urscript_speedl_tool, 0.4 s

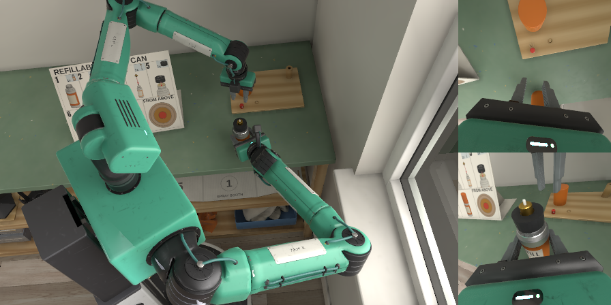R -56 1235 827, -39 43 82, 90 1 43, 57. L -58 1187 954, 0 100 0, 95 0 -30, 34. Base. Camera 1327, -7 85 52, 100 8 0

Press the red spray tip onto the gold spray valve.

speedl(in_tool([0.000, 0.000, 0.000, 0.00, 0.00, 0.00]), a=5) # right
rq_move(145) # right
speedl(in_tool([0.072, -0.021, 0.056, 0.02, -0.01, -0.65]), a=5) # left
rq_move(176) # left
set_base([0.000, 0.000, 0.000])
